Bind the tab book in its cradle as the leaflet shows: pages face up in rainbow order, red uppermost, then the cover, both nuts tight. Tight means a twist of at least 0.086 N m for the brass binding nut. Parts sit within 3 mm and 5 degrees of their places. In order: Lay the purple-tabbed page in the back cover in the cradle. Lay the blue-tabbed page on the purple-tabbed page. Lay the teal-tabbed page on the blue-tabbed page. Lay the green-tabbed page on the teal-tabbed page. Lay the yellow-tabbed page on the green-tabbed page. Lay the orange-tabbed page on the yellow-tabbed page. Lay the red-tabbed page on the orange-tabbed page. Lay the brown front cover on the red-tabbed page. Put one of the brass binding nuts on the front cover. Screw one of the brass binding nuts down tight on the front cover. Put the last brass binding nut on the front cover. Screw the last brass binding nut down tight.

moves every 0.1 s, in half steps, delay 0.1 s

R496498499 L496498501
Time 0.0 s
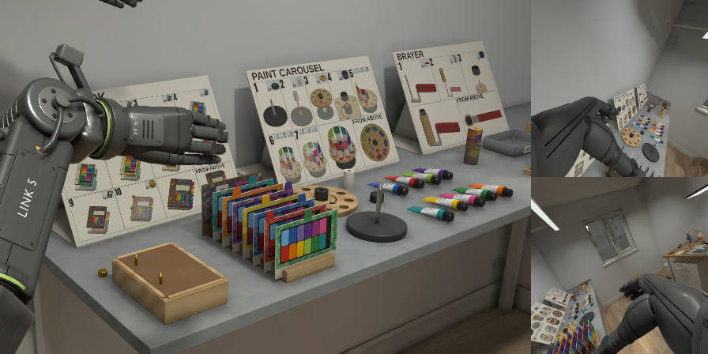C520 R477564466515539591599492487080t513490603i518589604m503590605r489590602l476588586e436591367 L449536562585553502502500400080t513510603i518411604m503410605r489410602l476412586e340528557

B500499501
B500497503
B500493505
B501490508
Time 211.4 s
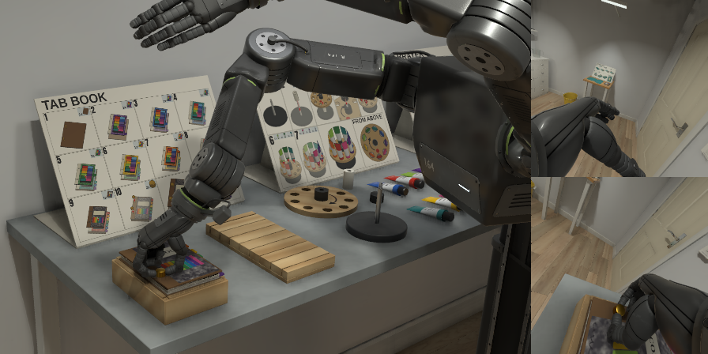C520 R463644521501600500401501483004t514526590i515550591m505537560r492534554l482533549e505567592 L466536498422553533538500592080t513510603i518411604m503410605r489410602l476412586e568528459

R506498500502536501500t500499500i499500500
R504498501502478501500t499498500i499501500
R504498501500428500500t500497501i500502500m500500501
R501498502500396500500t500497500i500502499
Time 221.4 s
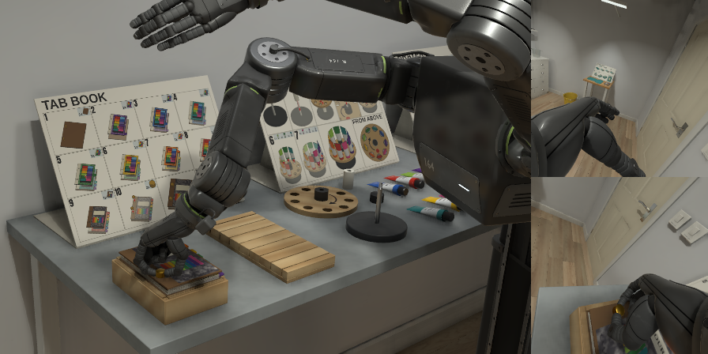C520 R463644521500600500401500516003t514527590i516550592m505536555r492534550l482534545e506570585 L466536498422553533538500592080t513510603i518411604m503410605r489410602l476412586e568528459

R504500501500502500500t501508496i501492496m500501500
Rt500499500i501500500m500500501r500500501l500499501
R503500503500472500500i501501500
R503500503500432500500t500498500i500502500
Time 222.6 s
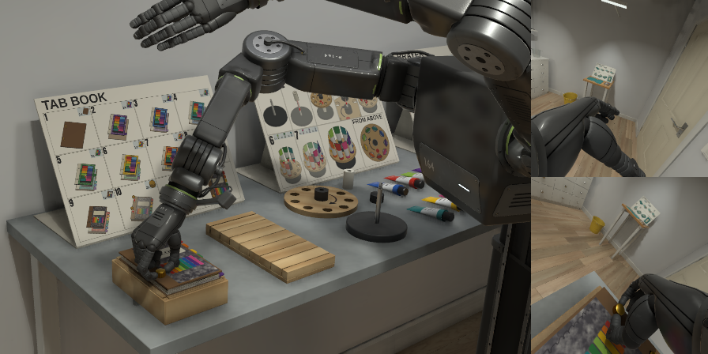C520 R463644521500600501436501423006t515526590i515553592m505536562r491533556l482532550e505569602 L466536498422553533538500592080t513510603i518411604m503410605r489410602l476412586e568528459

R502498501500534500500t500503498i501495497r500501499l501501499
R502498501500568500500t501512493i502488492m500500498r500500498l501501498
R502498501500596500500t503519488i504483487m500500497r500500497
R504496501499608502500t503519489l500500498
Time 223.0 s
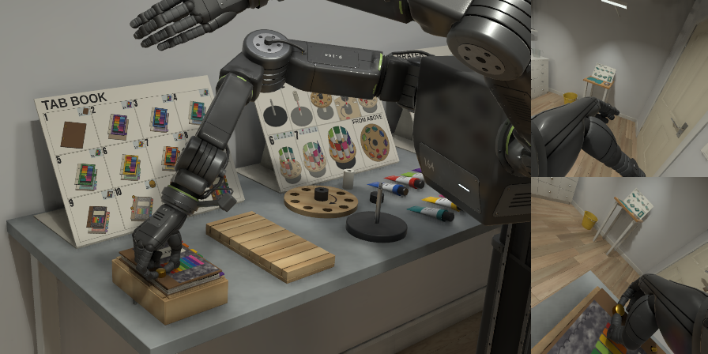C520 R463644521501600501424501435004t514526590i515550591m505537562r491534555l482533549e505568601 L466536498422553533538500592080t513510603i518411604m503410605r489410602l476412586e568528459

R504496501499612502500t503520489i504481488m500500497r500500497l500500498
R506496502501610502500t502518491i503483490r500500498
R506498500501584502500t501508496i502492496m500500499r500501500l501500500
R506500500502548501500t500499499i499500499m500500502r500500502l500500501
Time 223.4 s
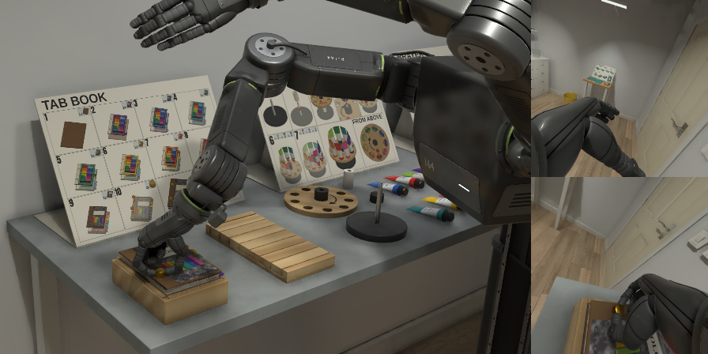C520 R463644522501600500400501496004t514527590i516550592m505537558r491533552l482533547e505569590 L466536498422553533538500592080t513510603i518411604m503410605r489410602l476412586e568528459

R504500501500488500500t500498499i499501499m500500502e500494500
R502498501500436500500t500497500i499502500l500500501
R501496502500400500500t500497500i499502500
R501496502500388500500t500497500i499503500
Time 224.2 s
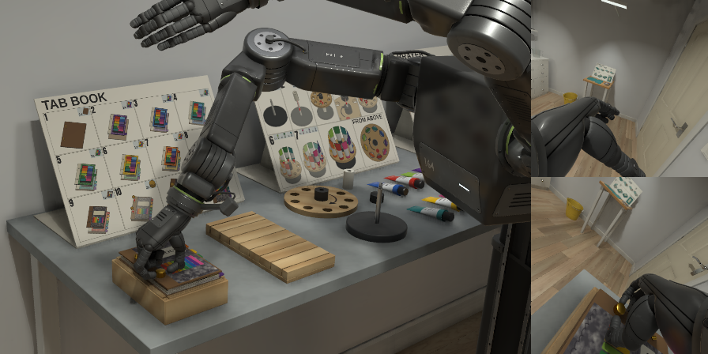C520 R463644521501600502423502436010t515523590i515555591m505537560r491533554l482533548e505568600 L466536498422553533539500592080t513510603i518411604m503410605r489410602l476412586e568528459

R500498500498488501500t500504500
R502498499500504500500t500503500
R502498499500534500500t500499499i500499499
R502496501500568500500t500505497i501492497m500500499r500500498l500500499
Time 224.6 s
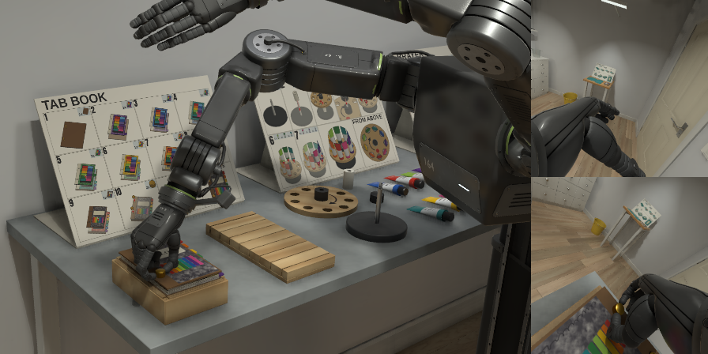C520 R463644521500600501436501423007t515527591i515556592m505537562r491533556l482533550e505569602 L466536498422553533538500592080t513510603i518411604m503410605r489410602l476412586e568528459

R502496501500596500500t501513493i502486493m500500497l500500498
R502496501499608502500t503519489i504482490r500500497l501500498
R504498501501612502500m500500497l501500498
R504498501501610502500t503519488i503483490m500500497r500500498l501501498
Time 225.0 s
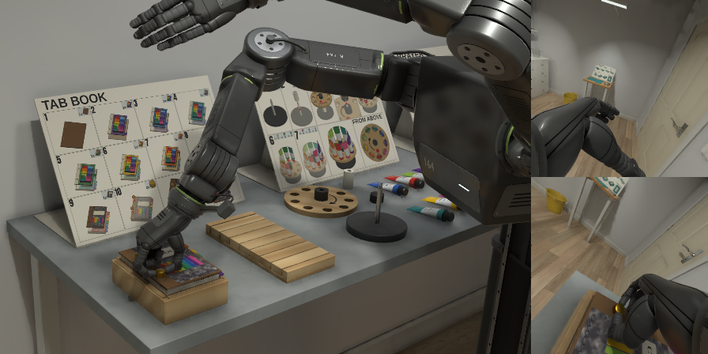C520 R463644522501600500407501463004t514528590i515551590m506537560r491533554l482533548e505567596 L466536498422553533538500592080t513510603i518411604m503410605r489410602l476412586e568528459

R504500499501582502500t503520488i504483490r500500498
Rm500500497r500500498l500500498
R502500499500516500500i503483489r500500498l500500498
hold
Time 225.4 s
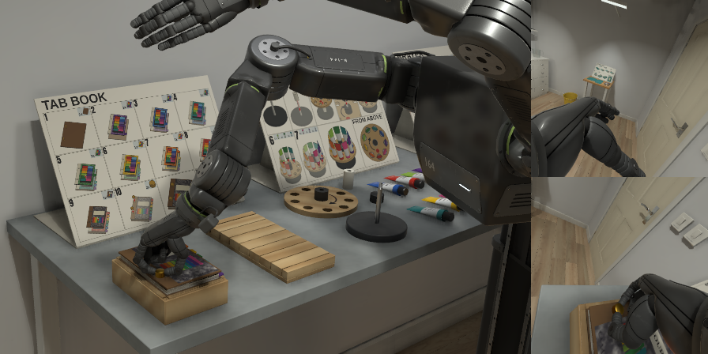C520 R463644522500600500401500514003t514528590i515551591m506537557r492534551l482534546e506569586 L466536498422553533538500592080t513510603i518411604m503410605r489410602l476412586e568528459

R500500500500502500500m500500498r500500498l500500498
hold
Rt502517490i503485491l500500499
R502500499500502500500t501507497i501493497
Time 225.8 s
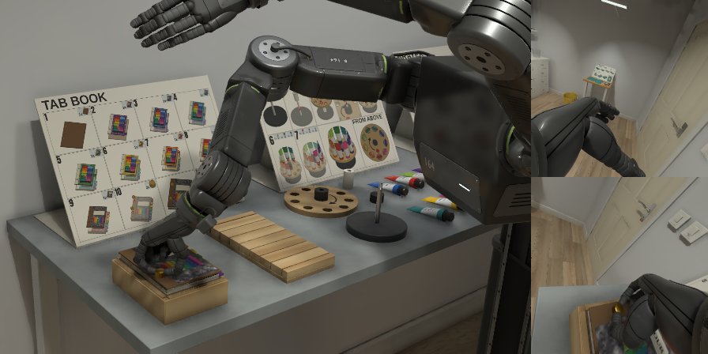C520 R463644522500600500401500516003t515528590i515551591m506537554r492533549l482534544e506569585 L466536498422553533538500592080t513510603i518411604m503410605r489410602l476412586e568528459

Rt500499500i501500500m500500501r500500501l500500501
R502502501500472500500i500501500
R502500501500432500500t500498500i500502500e494488546
R502498501500400500500t500498500i499502500
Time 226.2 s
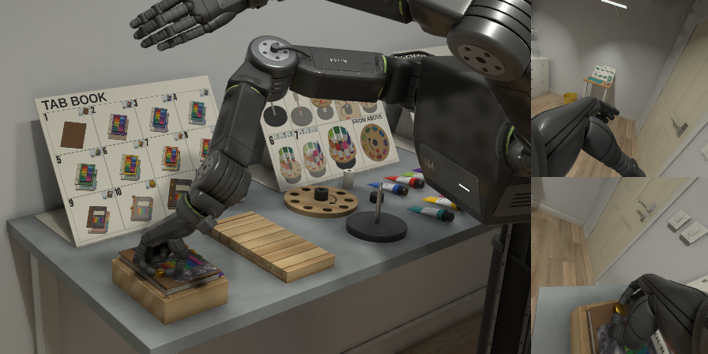C520 R463644521500600500401500512005t514527591i516552591m506537555r492533549l482534544e506569586 L466536498422553533538500592080t513510603i518411604m503410605r489410602l476412586e568528459

R501496502500388500500t500496500i500504500
R499496502500386500500
R498496501498388499500t500499500i500500501m500500506r500500504l501499504
R498498499498416501500t501505500i500496500m500500507r500500506l501499505
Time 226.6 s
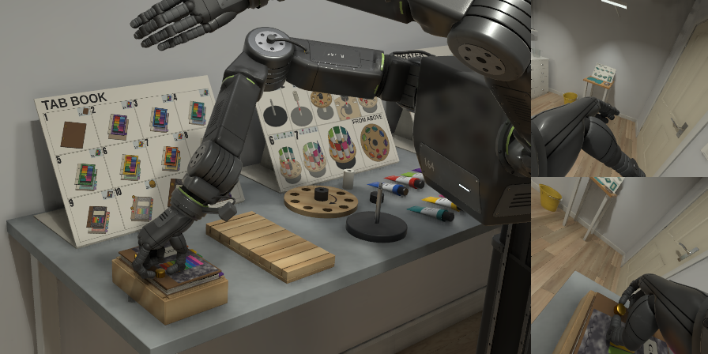C520 R463644521500600501413501451010t514523590i515556591m506537555r492533550l482534545e505567598 L466536498422553533539500592080t513510603i518411604m503410605r489410602l476412586e568528459

hold
Rt500504500i500495500
R502498501498502499500t500497500i500495500l500500501
R502498501501530498500t500498500i500499500
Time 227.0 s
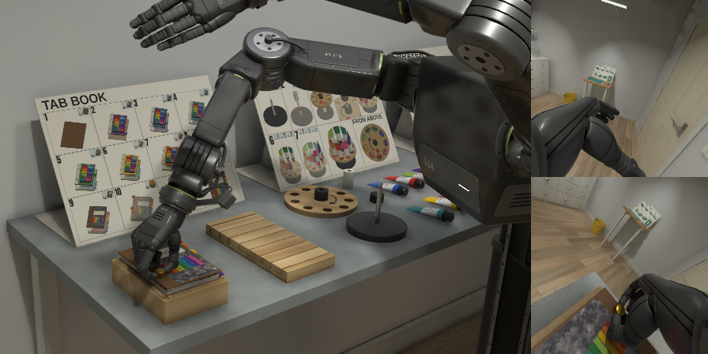C520 R463644521499600501437500423005t515527591i515552591m506537562r492533555l482533550e505568602 L466536498422553533538500592080t513510603i518411604m503410605r489410602l476412586e568528459

R501498502501566498500t501507495i502492495m500500499r500501498l500500499
R501498502500594500500t502517491i503486490m500500497r500500497l500500498
R504496501499608502500t502520489i504483488
R504496499499612502500m500500497r500500498l501500498
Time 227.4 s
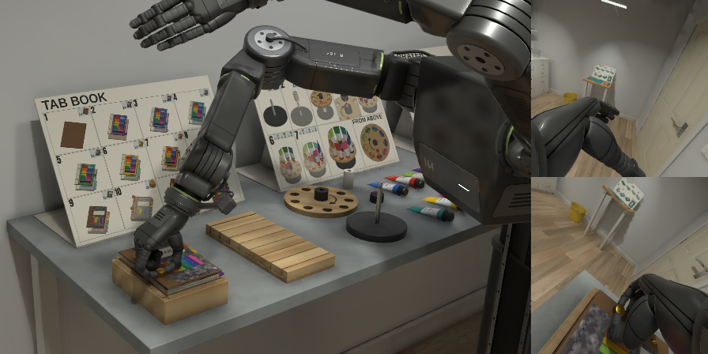C520 R463644521501600501420502440004t515526590i516550591m506537561r492534555l482533549e505566598 L466536498422553533538500592080t513510603i518411604m503410605r489410602l476412586e568528459

R504498499501612502500t502518490i503483489m500500498r500500498e506524423
R506500502501586502500t501508496i502491496m500500499r500500499
R506500502501550502500t501499500i501500500m500500501r500500501l499500501
R506500502502494501500t500498500i500501500m500500502
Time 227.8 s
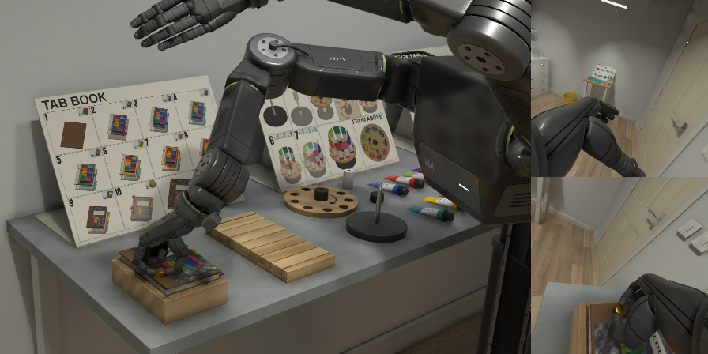C520 R463644521500600500400500508004t514527590i515551591m506537558r492533552l483533547e506569587 L466536498422553533538500592080t513510603i518411604m503410605r489410602l476412586e568527459

R504498501500440500500t500497501i500502500
R501498502500404500500t500497501i500502500
R501496502500388500500t500497500i500503500
R500496500500384500500t500499499i500502499
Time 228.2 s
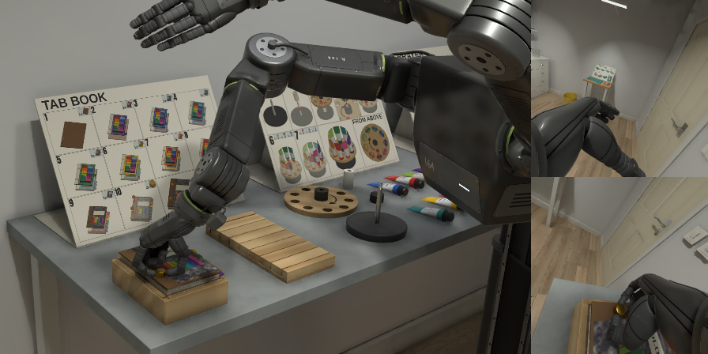C520 R463644521500600500401500486008t514524591i516553591m506537560r492534553l482533548e505568592 L466536498422553533539500592080t513510603i518411604m503410605r489410602l476412586e568527459

R498498499498384499500t500501500i499500500m500500503r500500502l501500502
R498498499496412501500t500505500i499496500
hold
Rt500504500i500496501
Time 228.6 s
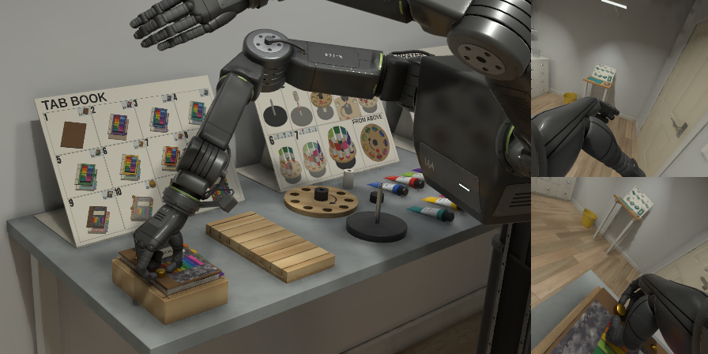C520 R463644521501600501431501427008t514524590i515554591m506537562r492533555l482533550e505569601 L466536498422553533538500592080t513510603i518411604m503410605r489410602l476412586e568527459

R502498501500500500500t500500499i500499499
R502498501500530500500t501508496i502491495m500500498r500500499l500500499
R502498501500566500500t502516491i504485490m500500497r500500497l500500498
R502496501500594500500t503519489i504482488
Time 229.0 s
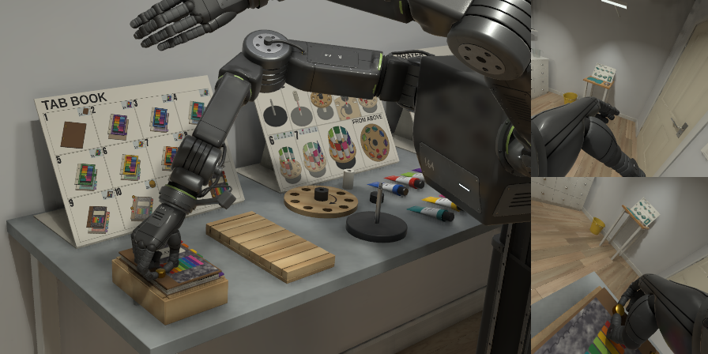C520 R463644521500600500433501426005t515526590i515551591m506537562r492534555l482533550e505569602 L466536498422553533538500592080t513510603i518411604m503410605r489410602l476412586e568527459

R502496501499608502500m500500497l501500498
R504496501499612502500t502520488i504481488m500500497r500500498l501500498
R504498501501612502500t502520488r500500498
R506498502502584501500m500500497r500500498l500500498
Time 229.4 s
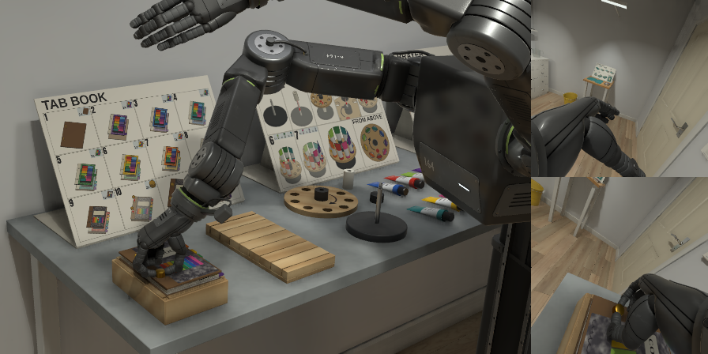C520 R463644522501600500402501478004t515527590i515551591m506537558r492533552l483533547e505568594 L466536498422553533538500592080t513510603i518411604m503410605r489410602l476412586e568527459

R504500499502548501500i504481487r500500498l500500498
hold
Rm500500498r500501498l500500498
hold
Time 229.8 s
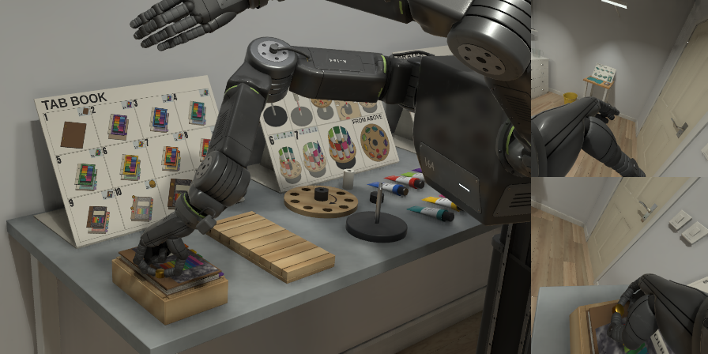C520 R463644522500600500401500515003t515527590i515551592m506537555r492533550l482533545e506570586 L466536498422553533538500592080t513510603i518411604m503410605r489410602l476412586e568527459

Rt502518489i504482488
R504500501500502500500t501509496i502491496
R504500501500504500500t500499500i500500501m500500501r500499501l500500501
R504500501500476500500i500501500
R502500501500436500500t500498500i499502500
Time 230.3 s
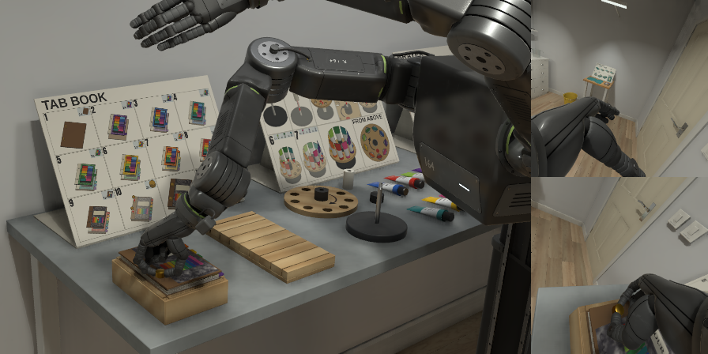C520 R463644522500600500401500517004t515527590i516551592m506537554r492534548l482533544e506570585 L466536498422553533538500592080t513510603i518411604m503410605r489410602l476412586e568527459

R501498502500402500500t500498500i500502500
R501498502498388499500t500495501i500504500e495492575
R499498502498384499500t499496500i499505500m500500504r500500503l500500502
R500498500498384499500t499500500i499501500m499500508r499501506l500500505
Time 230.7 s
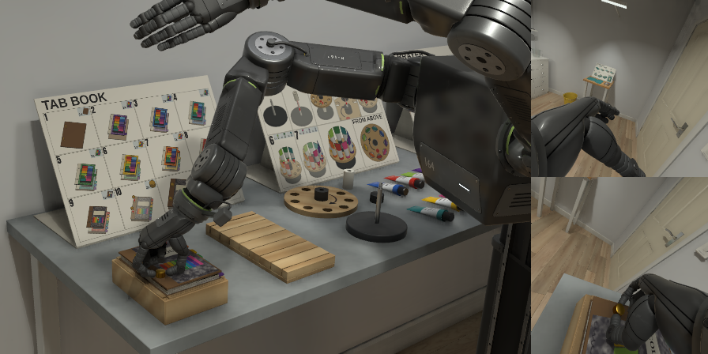C520 R463644521500600501405501468008t515524591i515554592m506537555r492533549l482533545e505568595 L466536498422553533539500592080t513510603i518411604m503410605r489410602l476412586e568527459

R498496499498412501500t500505500i500501501
R498498499t500505500i500500501
Rt500505500i500501500m500500501r500500501
R502498499498500499500
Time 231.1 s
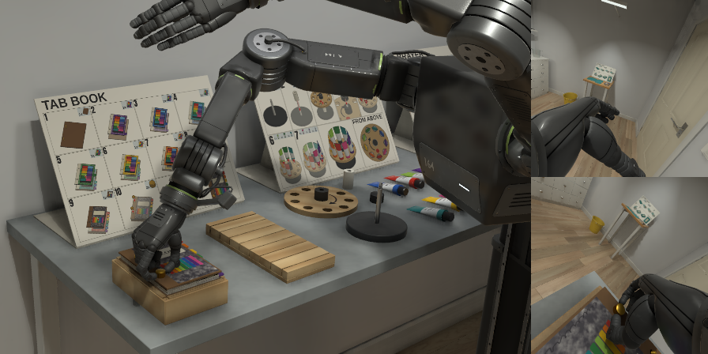C520 R463644521500600501436501423007t515526591i515556592m505537562r491534555l482533550e505568602 L466536498422553533538500592080t513510603i518411604m503410605r489410602l476412586e568528459

R502498501500530500500t500498499i500498499
R502498501500566500500t501507496i502490496m500500498r500500499l500500499
R502496501500596500500t502515491i503483491m500500497r500500497l501500498
R502496499499608502500t503519489i504482489
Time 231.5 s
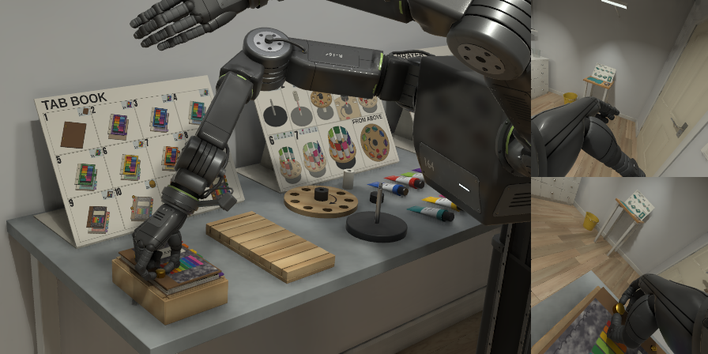C520 R463644522501600501425501434005t514527590i515553590m505536562r491534555l482533550e505567601 L466536498422553533538500592080t513510603i518411604m503410605r489410602l476412586e568528459

R504496499499612502500i502484490m500500497l501500498
R504498499501612502500t504517490i501483490r500500498
R504498501501588502500t501508496i501492496m500500499r500500499
R504500499502552501500t499500500i502500500m500500502r500500501l500500501
